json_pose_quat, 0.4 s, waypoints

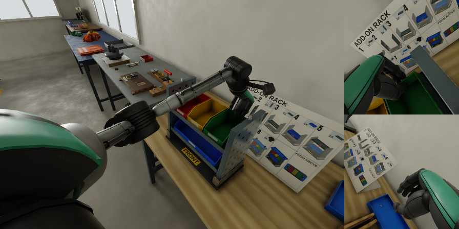R 427 -340 316, 37 12 -92, 88 28 39, 22, tips 15 28 125, 21 65 126, 4 65 125, -13 65 121, -27 67 109. L 596 109 244, -20 7 -98, -91 36 21, 0, tips 15 -39 124, 22 -52 125, 4 -52 125, -13 -50 121, -28 -50 109. Base. Head 36 38. Camera 82 50 634, 63 46 -63, 58 -81 -2
{"right": {"position": [0.427, -0.340, 0.316], "rotation": [0.118, 0.579, 0.790, 0.160], "gripper": 0.022, "thumb": [0.015, 0.028, 0.125], "index": [0.021, 0.065, 0.126], "middle": [0.004, 0.065, 0.125], "ring": [-0.013, 0.065, 0.121], "little": [-0.027, 0.067, 0.109]}, "left": {"position": [0.596, 0.109, 0.244], "rotation": [0.064, 0.559, -0.822, -0.085], "gripper": 0.000, "thumb": [0.015, -0.039, 0.124], "index": [0.022, -0.052, 0.125], "middle": [0.004, -0.052, 0.125], "ring": [-0.013, -0.050, 0.121], "little": [-0.028, -0.050, 0.109]}, "base": [0.000, 0.000, 0.000], "head": [0.620, 0.662]}

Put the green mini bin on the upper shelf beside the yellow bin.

{"right": {"index": [0.020, 0.065, 0.126], "middle": [0.004, 0.064, 0.125], "little": [-0.028, 0.068, 0.109]}, "left": {"position": [0.596, 0.109, 0.242], "rotation": [0.065, 0.559, -0.822, -0.085], "thumb": [0.015, -0.042, 0.123], "index": [0.021, -0.050, 0.124], "middle": [0.004, -0.052, 0.124], "ring": [-0.012, -0.049, 0.121], "little": [-0.028, -0.051, 0.109]}}
